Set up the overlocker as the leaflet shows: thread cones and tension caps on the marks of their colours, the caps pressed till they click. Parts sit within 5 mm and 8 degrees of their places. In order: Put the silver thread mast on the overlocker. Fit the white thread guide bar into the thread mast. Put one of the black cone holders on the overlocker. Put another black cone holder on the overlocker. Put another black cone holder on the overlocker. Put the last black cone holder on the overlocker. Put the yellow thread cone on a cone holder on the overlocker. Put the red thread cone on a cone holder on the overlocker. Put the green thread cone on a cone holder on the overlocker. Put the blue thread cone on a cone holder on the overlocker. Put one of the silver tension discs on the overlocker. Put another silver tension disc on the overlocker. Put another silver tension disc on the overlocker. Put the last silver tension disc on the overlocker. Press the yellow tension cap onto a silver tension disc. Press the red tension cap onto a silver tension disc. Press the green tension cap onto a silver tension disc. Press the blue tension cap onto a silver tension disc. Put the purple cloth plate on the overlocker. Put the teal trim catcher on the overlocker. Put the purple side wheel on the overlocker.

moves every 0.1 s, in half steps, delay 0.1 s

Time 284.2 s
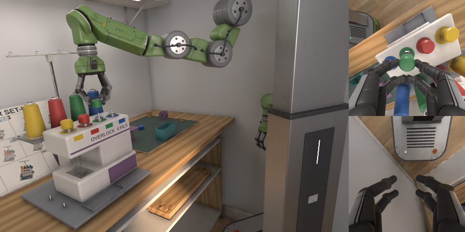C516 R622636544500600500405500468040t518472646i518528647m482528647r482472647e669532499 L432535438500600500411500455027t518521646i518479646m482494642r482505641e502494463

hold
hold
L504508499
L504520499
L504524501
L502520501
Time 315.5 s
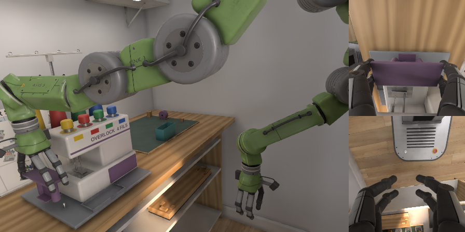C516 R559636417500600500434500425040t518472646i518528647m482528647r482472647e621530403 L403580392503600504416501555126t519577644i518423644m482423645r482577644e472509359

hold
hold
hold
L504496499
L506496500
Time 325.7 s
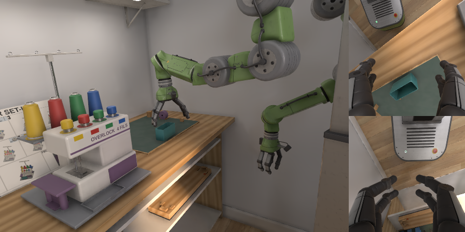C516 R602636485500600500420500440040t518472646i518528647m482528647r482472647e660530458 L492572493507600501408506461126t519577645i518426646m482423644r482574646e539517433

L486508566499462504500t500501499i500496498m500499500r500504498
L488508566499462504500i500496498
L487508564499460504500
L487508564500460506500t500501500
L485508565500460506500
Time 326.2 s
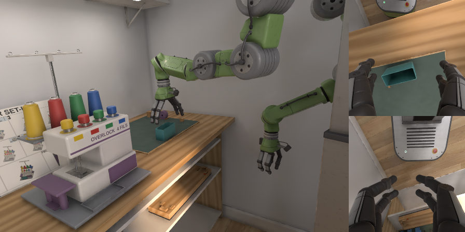C516 R602636485500600500420500440040t518472646i518528647m482528647r482472647e660530458 L489575510504600499427502431126t518577644i518423645m482423645r482577645e532513447

L487508564502462506500m500499500r500501500
L487508558501466504500
L491514542501474504500
L495516526501484504500
L499516511
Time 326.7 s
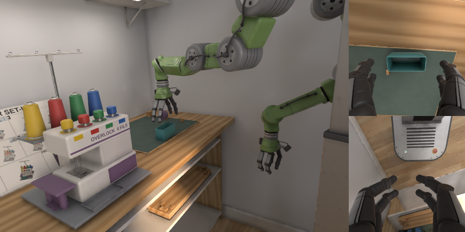C516 R602636485500600500420500440040t518472646i518528647m482528647r482472647e660530458 L485579525500600499451499413126t518578644i518423645m482422644r482578645e527506462

L499510502502498501500
hold
L501502496
hold
hold
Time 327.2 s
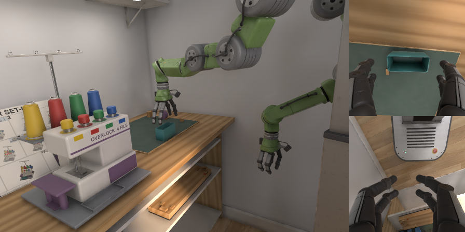C516 R602636485500600500420500440040t518472646i518528647m482528647r482472647e660530458 L485580526500600500452500413126t518578644i518423645m482422644r482578645e527506462

hold
hold
L499498498
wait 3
Re492492502 L497518497e493494504
L493536496500502500500
L494550493
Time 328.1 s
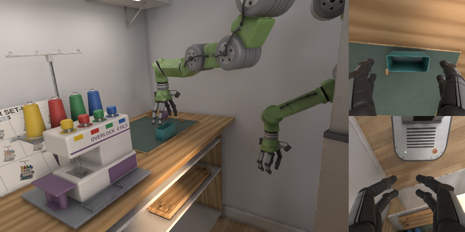C516 R603636485500600500420500440040t518472646i518528647m482528647r482472647e659529458 L484583526500600500451500413126t518578644i518422645m482422644r482578645e526506463

L499552496
L501542498
L502530499502500499500
L501514498
hold
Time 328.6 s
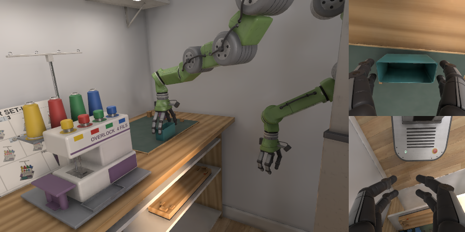C516 R602636485500600500420500440040t518472646i518528647m482528647r482472647e660529458 L484594525501600500451500413126t518578644i518422645m482422644r482578645e524509464

hold
hold
Lt500496502i500502501m500504502r500496502
Lt500490502i500508502m500510502r500491502
Lt500487502i500511502m500513502r500487502
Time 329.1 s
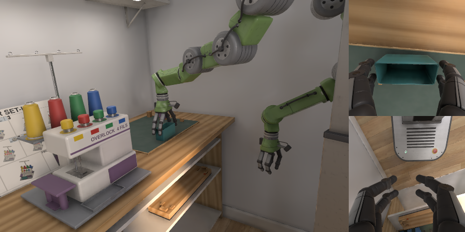C516 R602636485500600500420500440040t518472646i518528647m482528647r482472647e659529458 L484594525501600500451500413126t518573646i518425645m482426646r482574646e525509464

Lt500491500i500510501m500511500r500489500
Lt500498500m500505500r500495500
Lt500503501i500502501m500502501r500499501
Lt500496503i500512503m500512503r500488503
Lt500487504i500523504m500524504r500476504
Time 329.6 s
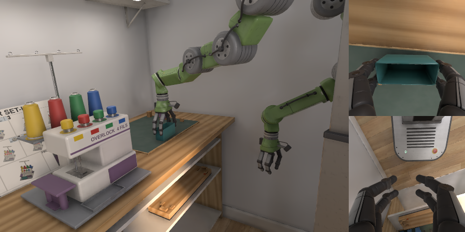C516 R602636485500600500420500440040t518472646i518528647m482528647r482472647e659529458 L484594525501600500451500413118t518568647i518434647m482434647r482567647e525509464

L501494498t500481503i500530503m500530503r500469503
L501470498m500530503
L500442492
L500420471r500470503
L500418442
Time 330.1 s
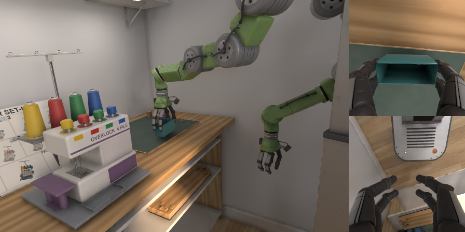C516 R602636485500600500420500440040t518472646i518528647m482528647r482472647e660529458 L484584523500600500451500413115t518566648i518435647m482435647r482565647e526508460

L500440413500502500500e523518429
L498466392
L497488382
L497496380498502499500
L497498380
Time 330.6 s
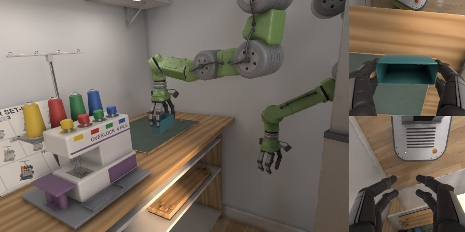C516 R603636484500600500420500440040t518472646i518528647m482528647r482472647e659528458 L483575500500600501450501413115t518566648i518435647m482435647r482565647e533512443

L497498380
L499496382498502499500
L499496380
Re500498500 L497496380498502501500e537520441
Re500496500 L497498380e537526448
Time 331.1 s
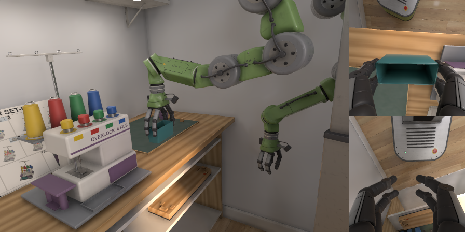C516 R602636485500600500420500440040t518472646i518528647m482528647r482472647e659528458 L482575467500600501448501415115t518566648i518435647m482435647r482565647e544518421

Re500496500 L495498381498502501500e535520455
L491498382e529510463
L480500385498502499500
L466504387
L451508393498502501500
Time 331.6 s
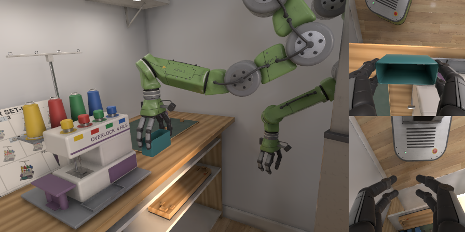C516 R603636485500600500420500440040t518472646i518528647m482528647r482472647e659528458 L478575437500600501447501415115t518566648i518435647m482435647r482565647e550521412

L438512399
L426514409
L419516415
L415516420499502502500
L413516423
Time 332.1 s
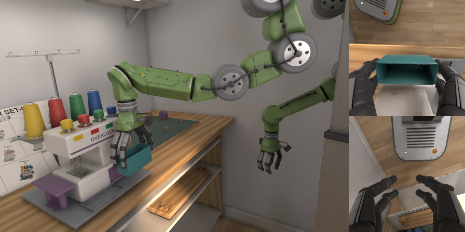C516 R602636485500600500420500440040t518472646i518528647m482528647r482472647e659528458 L461578416501600501446501416115t518566648i518435647m482435647r482565647e539523410

L413512427
L415510437
L435512454
L459514472
L482510487
